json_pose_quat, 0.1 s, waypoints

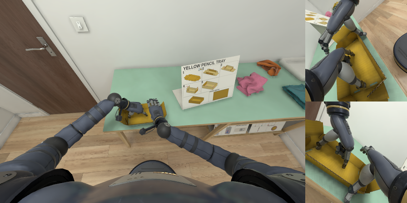R 466 7 45, 39 11 -91, 88 25 41, 96, tips 15 -37 106, 21 130 107, 4 130 108, -12 131 105, -31 125 83. L 463 96 12, 1 0 -100, -14 99 0, 70, tips 15 11 122, 15 -104 124, 6 -44 75, -10 -40 66, -22 -39 60. Base. Head 0 55. Camera 118 0 675, 58 0 -82, 0 -100 0
{"right": {"position": [0.466, 0.007, 0.045], "rotation": [0.125, 0.590, 0.780, 0.168], "gripper": 0.096, "thumb": [0.015, -0.037, 0.106], "index": [0.021, 0.130, 0.107], "middle": [0.004, 0.130, 0.108], "ring": [-0.012, 0.131, 0.105], "little": [-0.031, 0.125, 0.083]}, "left": {"position": [0.463, 0.096, 0.012], "rotation": [0.006, -0.071, 0.997, 0.001], "gripper": 0.070, "thumb": [0.015, 0.011, 0.122], "index": [0.015, -0.104, 0.124], "middle": [0.006, -0.044, 0.075], "ring": [-0.010, -0.040, 0.066], "little": [-0.022, -0.039, 0.060]}, "base": [0.000, 0.000, 0.000], "head": [0.000, 0.960]}

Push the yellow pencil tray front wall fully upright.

{"right": {"position": [0.483, 0.009, 0.044], "rotation": [0.118, 0.585, 0.787, 0.157], "little": [-0.031, 0.125, 0.084]}, "left": {"position": [0.461, 0.100, -0.001], "rotation": [0.000, -0.071, 0.997, 0.018], "gripper": 0.056, "thumb": [0.017, 0.008, 0.123], "index": [0.017, -0.092, 0.127], "ring": [-0.010, -0.040, 0.065], "little": [-0.021, -0.039, 0.060]}, "head": [-0.002, 0.959]}
